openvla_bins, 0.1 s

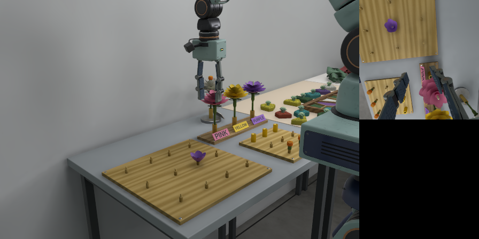R 101 -85 1162, 4 95 32, -78 -17 61, 57. Base. Camera 475, -4 -95 -32

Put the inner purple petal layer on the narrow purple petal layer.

124 143 117 129 138 131 106 128 128 128
